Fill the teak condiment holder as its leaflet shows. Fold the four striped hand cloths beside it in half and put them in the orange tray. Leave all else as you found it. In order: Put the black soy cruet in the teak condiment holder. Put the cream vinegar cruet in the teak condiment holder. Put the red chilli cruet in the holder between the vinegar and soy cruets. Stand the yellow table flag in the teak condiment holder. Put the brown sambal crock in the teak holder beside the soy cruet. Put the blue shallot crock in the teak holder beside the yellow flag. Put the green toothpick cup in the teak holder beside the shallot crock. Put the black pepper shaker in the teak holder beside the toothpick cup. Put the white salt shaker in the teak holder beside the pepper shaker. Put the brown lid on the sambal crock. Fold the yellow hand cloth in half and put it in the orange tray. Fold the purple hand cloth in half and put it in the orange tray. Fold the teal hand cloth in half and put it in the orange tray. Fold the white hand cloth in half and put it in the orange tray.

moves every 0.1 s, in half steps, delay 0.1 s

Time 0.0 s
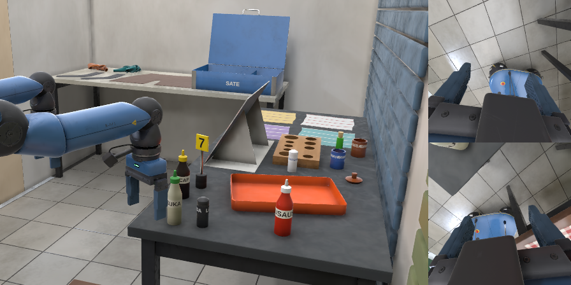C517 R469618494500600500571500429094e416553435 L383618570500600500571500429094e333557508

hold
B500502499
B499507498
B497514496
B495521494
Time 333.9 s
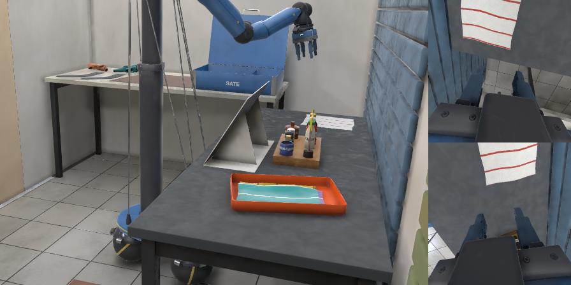C517 R617560811520598494593479471049e536530781 L631560855520598494407520529049e542530859

B528496497
B528496497
B527496498
B524496498
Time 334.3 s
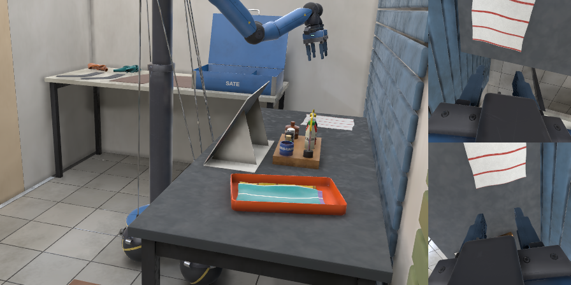C517 R629560808520598494593479470049e548530779 L643560852520598494407520530049e555530857

B521496498
B518497498
B514498499
B508499499
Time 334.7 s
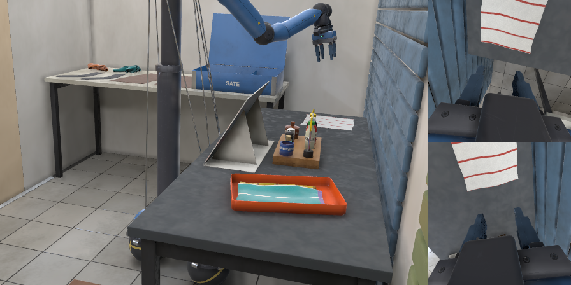C517 R639560805520598494593479470049e558530776 L653561849519598494407520530049e565530854

B503499500
hold
hold
hold
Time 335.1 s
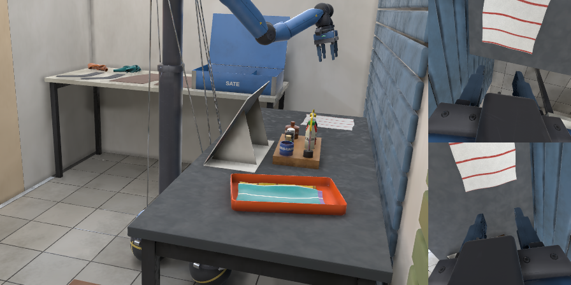C517 R640560805520598493593479470049e560530776 L654560849519598494407520530049e568530854

hold
hold
R506506500502500504500 L506504500500500504500
R510512500502502508500 L510508500500502506500
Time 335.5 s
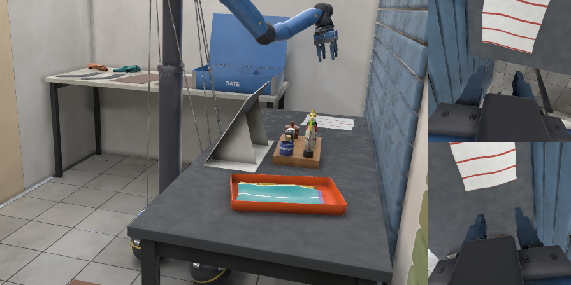C517 R640560805520598494593479470049e560530776 L654561848519598494407520530049e568530854

R514516498502502510500 L514514500502502508500
R518520498504500512500 L516520500504500512500
R520520498506498512500 L518522500504498514500
R520522498504498514500 L520520500504498512500
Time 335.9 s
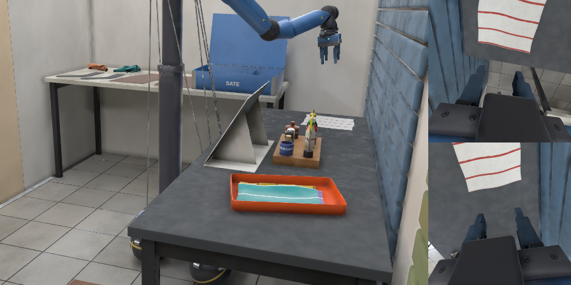C517 R643564805511599496594488469049e564525776 L658564849511599496406512531049e572525853

R520522498504500514500 L520520500504500512500
R520518500504500512500 L518520500504500512500
R514514500504498508500 L512514500504498510500
R506508500502500504500 L506506500
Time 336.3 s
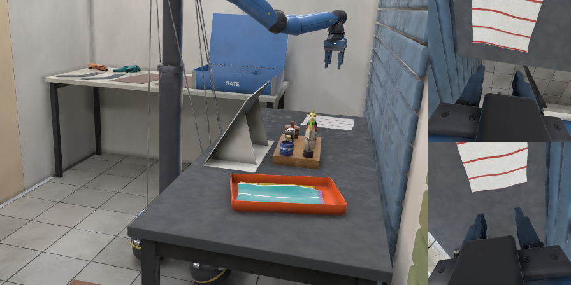C517 R648569804502600499595498469049e572516775 L662569848501600499405502531049e580515852

L502502500502500502500
R498498500500500500500
hold
hold
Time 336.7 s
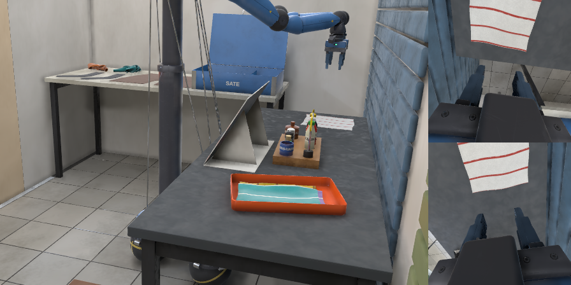C517 R648570804500600500595500469049e573514775 L662570849500600500405499530049e583510852

hold
hold
L498498500
L496498500
hold
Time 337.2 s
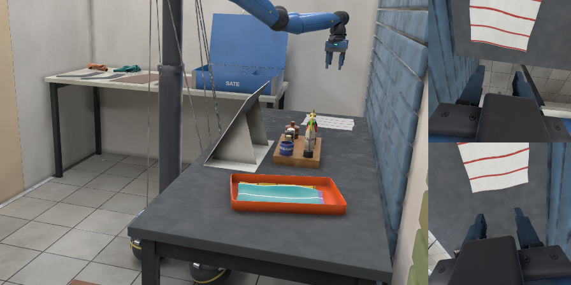C517 R648570804500600500595500469049e573514775 L662570849500600500405499530049e583510852

hold
hold
R500502500 L500502500
R500508500e502506500 L500508500e500510502
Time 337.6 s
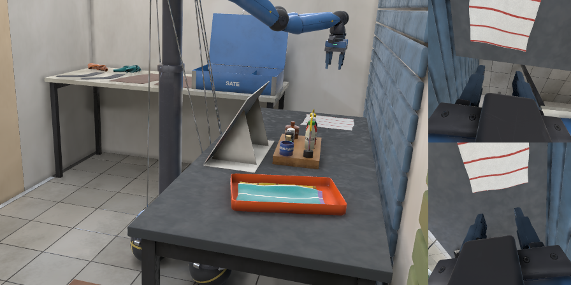C517 R648570804500600500595500469049e573514775 L662570849500600500405499530049e582511852

R500516500e502516500 L500516500e498520502
R500524500e500526500 L500524500e500528502
R500530500e500532498 L500530500e500534502
R500538500e500538498 L500538500e500540500
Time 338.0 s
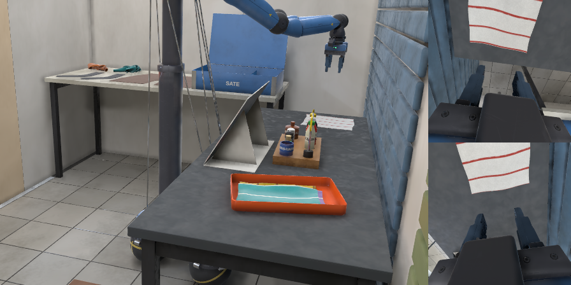C517 R648574804500600500595500469049e574517775 L662574849500600500405500530049e582514852

R500546500e500542498 L500546500e500542500
R500554500e500542498 L500554500e500544500
R500550500e500542498 L500550500e498544500
R500540500e500542498 L498542500e498544500
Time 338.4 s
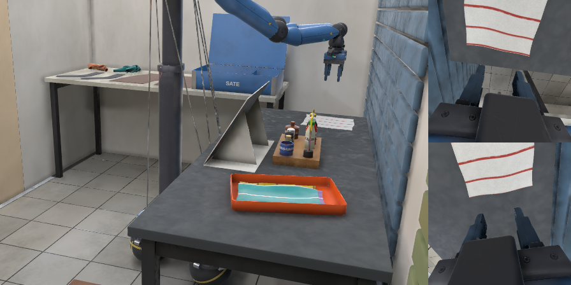C517 R648586804500600500595500469049e574526775 L662586849499600500405499530049e582524852

R498538500e500542498 L500538500e498542500
R498540500e500542498 L500538500e500542500
R500540500e500542500 L500540500e500544500
R500540500e500542500 L500542500e498544500
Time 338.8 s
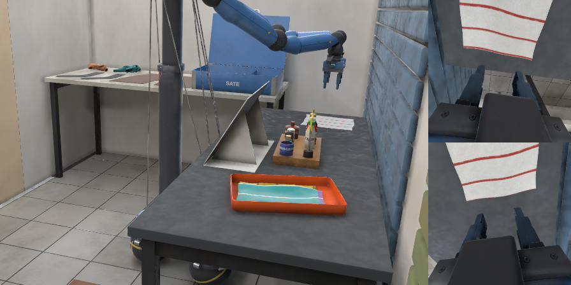C517 R648595804500600500595500469049e573536775 L662595849500600500405500530049e582533852

R500542500e500542498 L500542500e498544500
R500544500e500542498 L498542500e500544500
R498544500e500542498 L498544500e500544500
R498538500e500542498 L500540500e500542500
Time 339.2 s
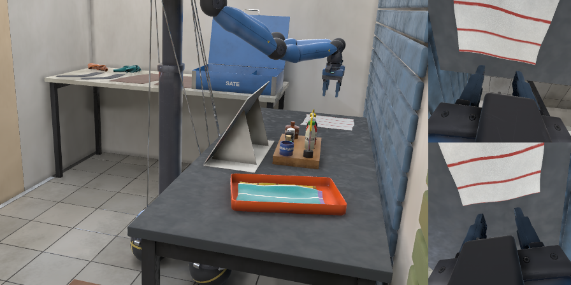C517 R648605804500600500595500469049e574546775 L662604849500600500405499530049e582543852

R500538500e500542500 L500540500e500542500
R500542500e500542500 L500540500e500544500
R500542498e500542498 L500542500e500544500
R500542500e500542498 L500542500e500544500
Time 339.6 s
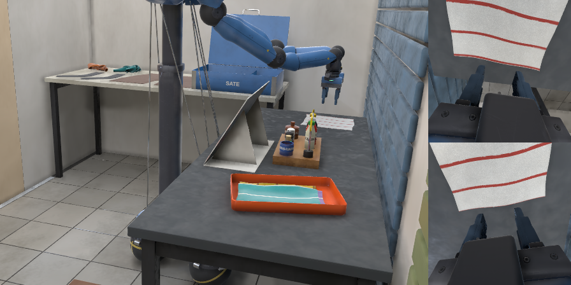C517 R648614804500600500595500469049e574555775 L662614849500600500405500530049e582552852

R498544500e500542500 L500542500e500544500
R498540500e500542500 L500540500e500542500
R500540500e500542500 L498540500e500542500
R500540500e500540500 L498540498e498544500
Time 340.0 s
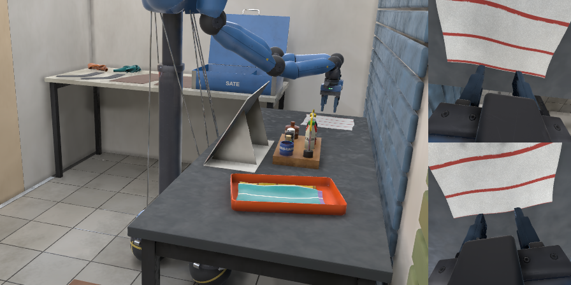C517 R648623804500600500595500469049e573565775 L662623849500600500405500530049e582562852

R500540500e500540500 L500540498e500542500
R500540500e500542500 L500540500e500542500
R498540500e500542500 L500540500e500544502
R498536500e500542500 L500536500e498542502
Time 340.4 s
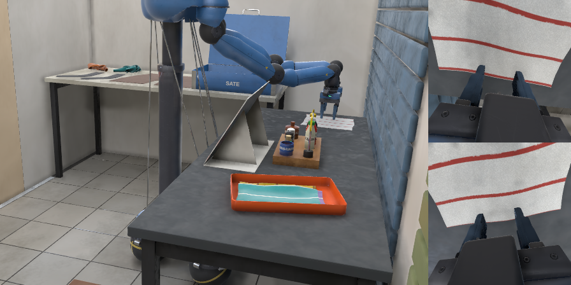C517 R648633804500600500595500469049e574574775 L662633849500600500405500530049e582571852

R500528500e500540500 L500528500e500542502
R500518500e500528500 L498518500e500530502
R498510500e500512500 L498510500e498514500
hold
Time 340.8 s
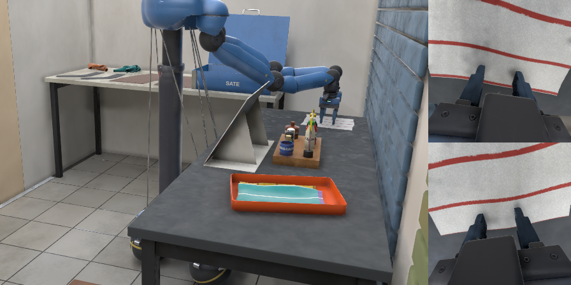C517 R648638804500600500595500469049e574583775 L662638849500600500405499530049e582580852

hold
hold
hold
hold
R500506500 L498506500
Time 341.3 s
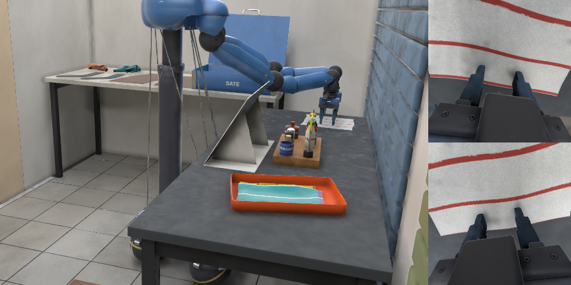C517 R648639804500600500595500469049e573583775 L662639849500600500405500530049e582580852

R498514500 L498514500
R498514500 L498514502
L498510502
L498508500
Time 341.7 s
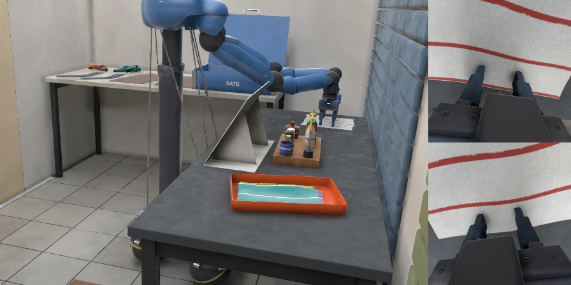C517 R648641804500600500595500469049e573583775 L662641849500600500405500530049e582580852

L498508500
R500504500
R500506500
R500508500
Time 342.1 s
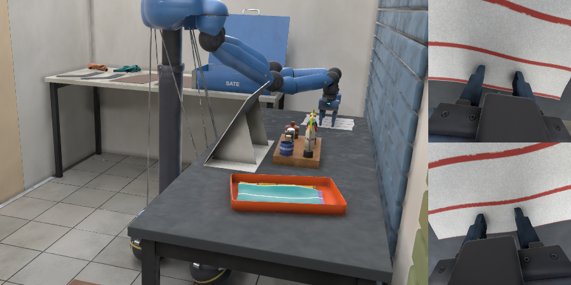C517 R648641804500600500595500469049e573583775 L662641849500600500405500530049e582580852

R500510500500500500496 L498508500498500500496
hold
R500508500 L498510500500500502500
hold
